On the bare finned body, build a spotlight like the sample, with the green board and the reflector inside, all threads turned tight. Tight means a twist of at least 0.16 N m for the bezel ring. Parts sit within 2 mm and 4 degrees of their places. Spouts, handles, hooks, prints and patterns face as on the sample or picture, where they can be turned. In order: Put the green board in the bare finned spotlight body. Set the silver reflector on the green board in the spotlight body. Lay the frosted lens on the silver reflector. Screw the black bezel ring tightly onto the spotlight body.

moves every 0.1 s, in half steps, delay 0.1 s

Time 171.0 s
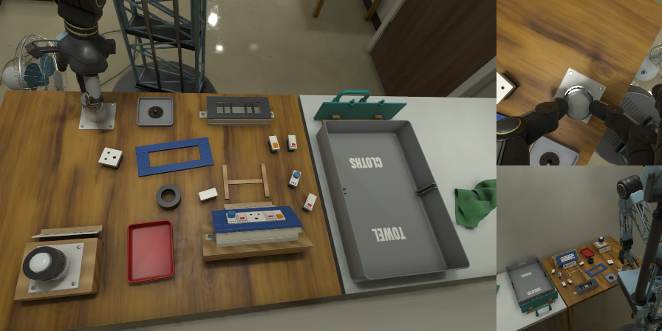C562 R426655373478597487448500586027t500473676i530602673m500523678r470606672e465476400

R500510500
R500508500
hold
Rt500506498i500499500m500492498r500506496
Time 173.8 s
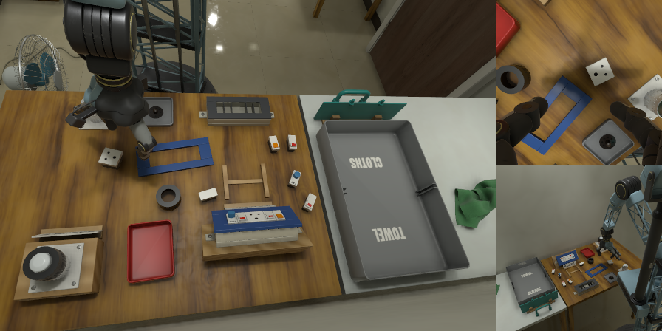C562 R458648339492599492423499564084t500445676i530621660m500553678r470624657e467477398

R572520419507478493500i500504496
R569524426507480493500
R561530435505484493500
R540536456501490496500
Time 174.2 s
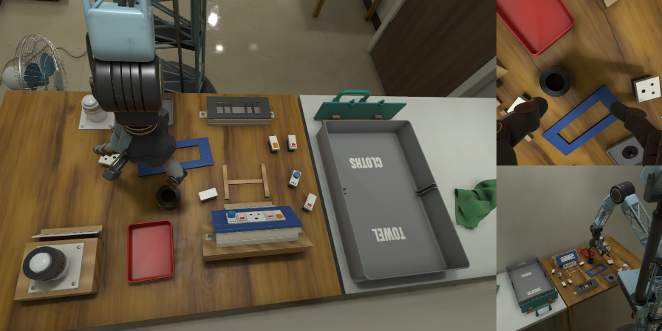C562 R476652320498600499412499548085t500445676i530621661m500553678r470624657e468488388

R522536475500496498500
R509522492500498498500
hold
hold
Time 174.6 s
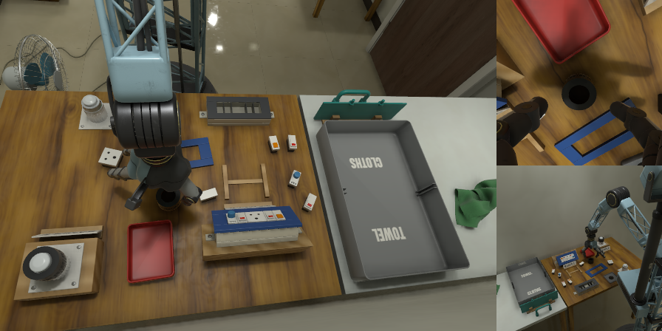C562 R482659314500600501410500543085t500445676i530621660m500553678r470624657e470496381

hold
R498520498t500501500i500504497m500499500
R496542499t500504500m500495500
R498550500
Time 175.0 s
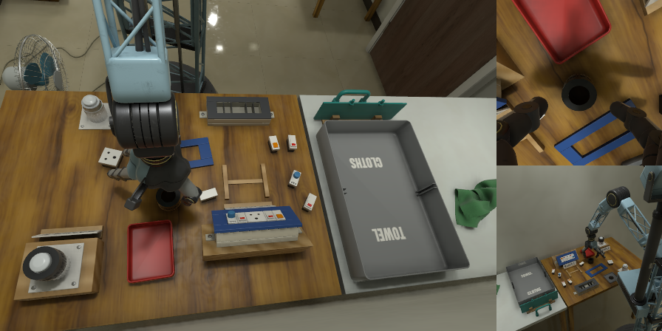C562 R482661314500600500410500543085t500445676i530622660m500553678r470624657e469497380

R500542500t500504500m500495500
R500532500t500504500m500495500
R500524500t500505500m500495500
R500512500t500505500m500495500
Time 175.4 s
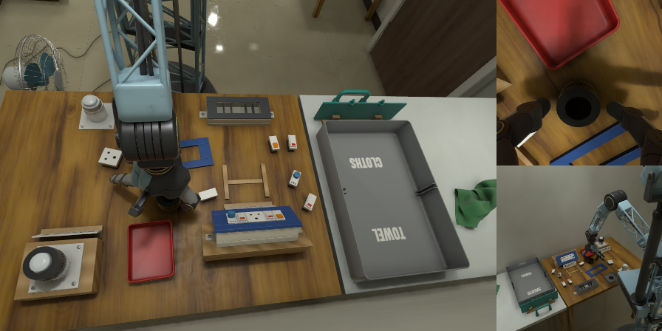C562 R482669314500600500410500543076t500449676i530624657m500548678r470624657e470503376

R500502500t500505500m500495500
Rt500505500m500495500
Rt500505500m500494500
Rt500505500m500494500
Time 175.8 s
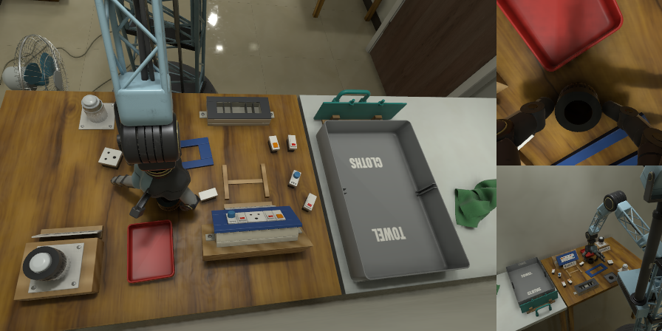C562 R482672314500600500410500543065t500454676i530625657m500542678r470624657e470504375

Rt500505500m500494500
Rt500501500m500499500
Rt500505499i500498502m500492498r500498502
R500496500t500510498i500494505m500484496r500495505
R498482500500498500500t500515497i500493506m500478494r500493506
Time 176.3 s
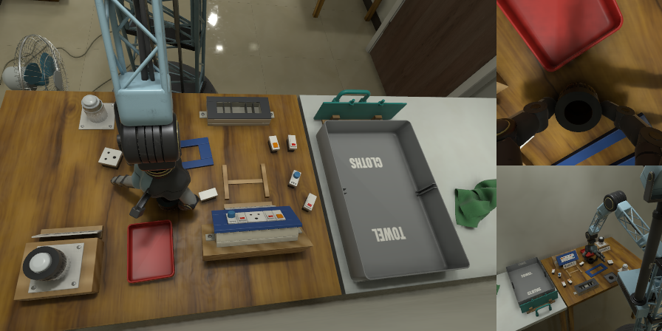C562 R482672314500600500410500543056t500458676i530624657m500537679r470624657e470504375

R495464505500494500500i500492506r500492506e487472515
R483454519500486500500t500515497i500492506m500478494r500492506e472458522
R468452535500474500500i500492506r500492506
R458456545500468500500i500492505r500492505
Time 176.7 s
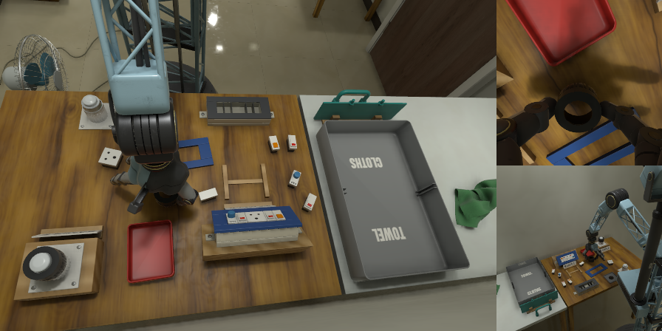C562 R480665315500600500408500538053t500459676i530615665m500536678r470615664e468499378

R454462549502464500500i500492505r500492505
R453468550502464500500i500492505r500492505
R453470550502464500500i500492505r500492505
R454472549502464500500i500493504r500492504
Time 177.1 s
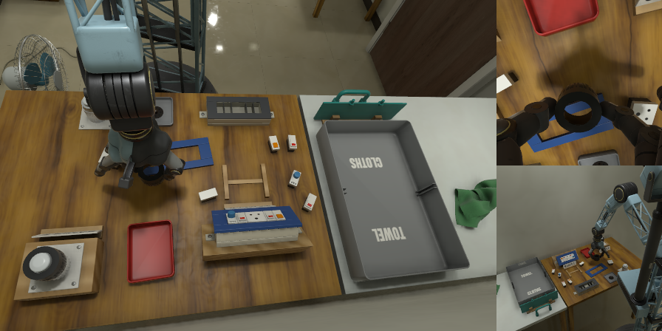C562 R471657325500600500401500513053t500459676i530606671m500536678r470606671e457488385

R454476549500464502500
R454478549500464502500
R456478547502464500500i500498501r500496502
R454480547502464500500
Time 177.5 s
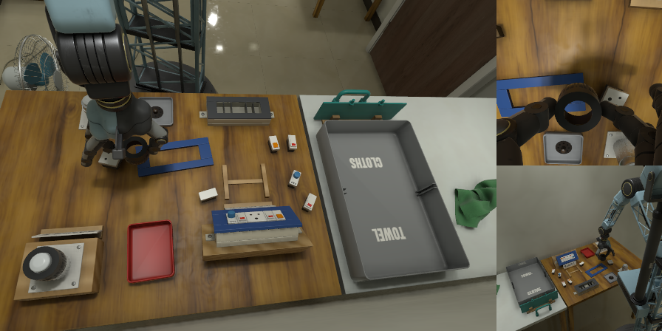C562 R461651336500600499401500485053t500459676i530599675m500536678r470598675e448480392

R454482547502464500500
R456482549502464500500
R454482549502466500500e451476532
R452482550502466500500e451478534
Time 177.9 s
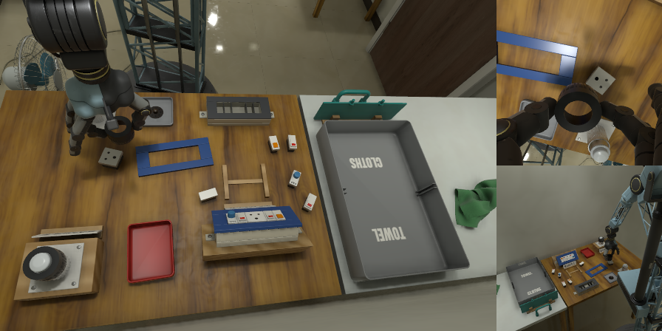C562 R451647346500600500409500458053t500459676i530598675m500536678r470595677e438474399

R453484550500464500500e454480535
R453486552500464500500e456480537
R451490554502464502500e458482535
R447494555502464502500e457484533
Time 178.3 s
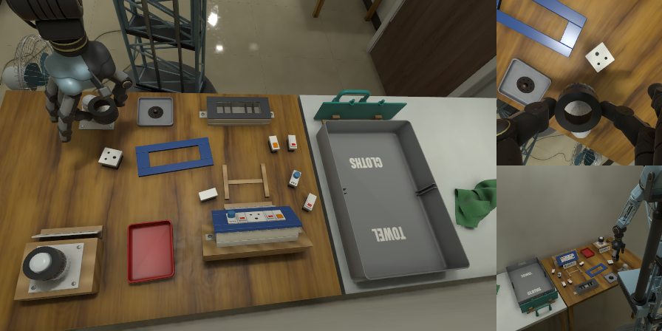C562 R441643357500600499424500435053t500459676i530598675m500536678r470594677e428469407

R447498555502466500500e459488530
R451510552502468500500e463496519
R458524547502472500500e470506502
R473536530502482500500e484516481
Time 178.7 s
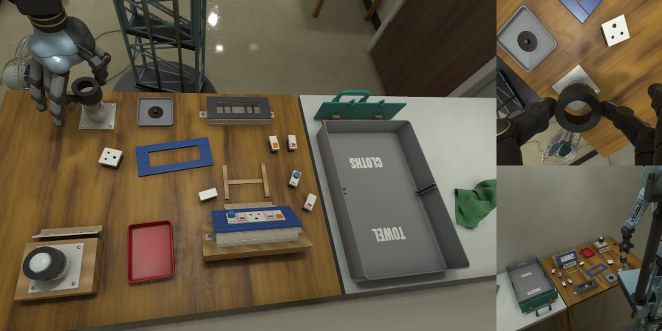C562 R431643368500600500441500419053t500459676i530598675m500536678r470594677e420467413

R488536510500492500500e498520468
R496522503e506512477
Re506504491
hold
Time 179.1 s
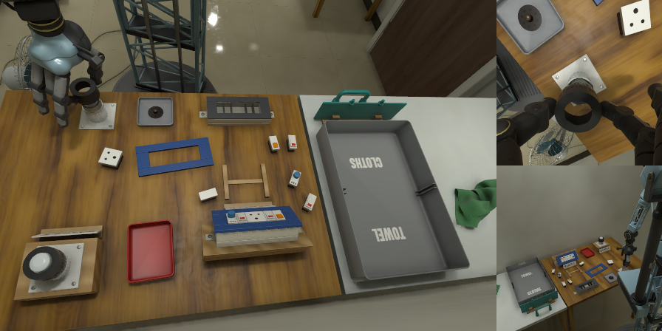C562 R426650373501600500451501413053t500459676i530598675m500536678r470594677e417470408

hold
R503518495
R503534495
R503536495
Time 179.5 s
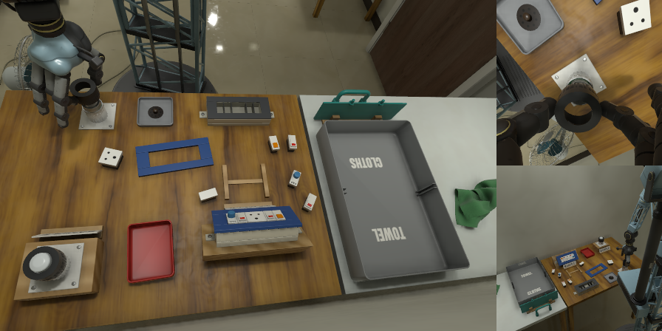C562 R426651373500600500451500413053t500459676i530598675m500536678r470594677e418471406

R502526498498500500500
R500518500
R500514500
R500512500
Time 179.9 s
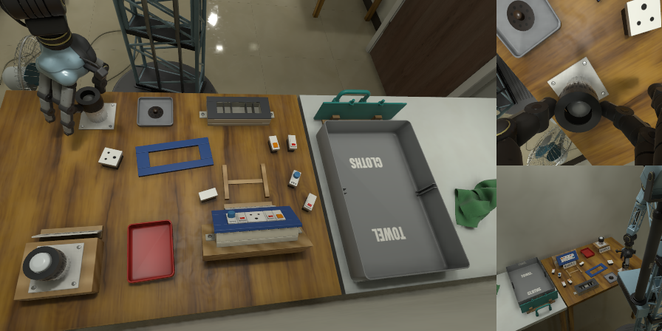C562 R426658372500600500451500413053t500459676i530598675m500536678r470594677e421476400

R500512500
R500510500
R500510500
hold
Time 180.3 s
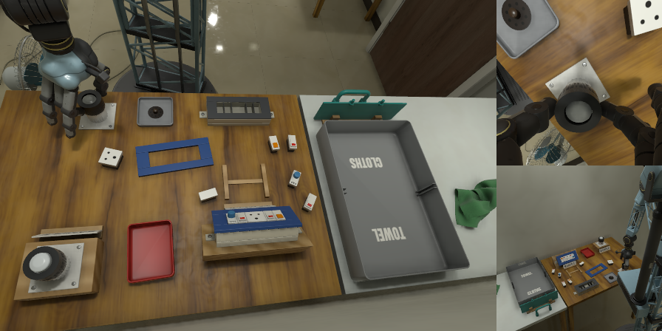C562 R426660372500600500451500413053t500459676i530598675m500536678r470594677e422478397

hold
R500502500500512500500t500513497i500499500m500480495
R502502500500526500500t500511497m500483496
R502502500500544500500t500510498i500498500m500486497
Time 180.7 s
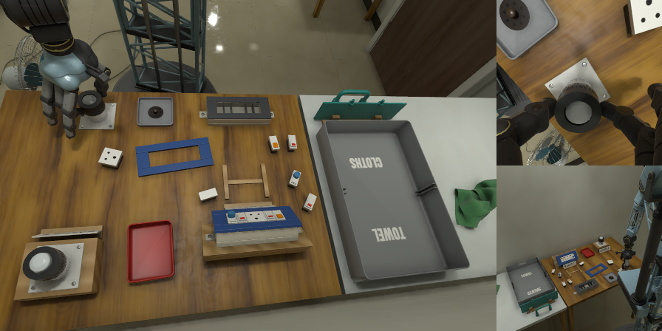C562 R426661372500600500448500415053t500459676i530597676m500536678r470594677e422478396

R502502500500562500500t500508498i500498501m500487497
R504500499498578500500t500508499
R504502499498588500500
R504502497500592500500t500509499m500485497
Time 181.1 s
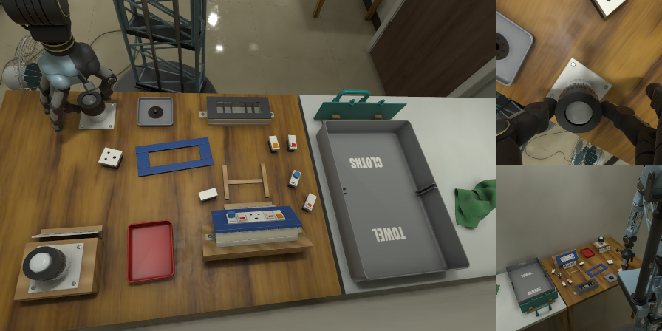C562 R426661372500600500417500445054t500459676i530595676m500537678r470594677e426478396

R504500497500592500500m500483497
R504502497500592500500
R503502495498594500500m500483497
R501502496498594500500t500507499m500484497
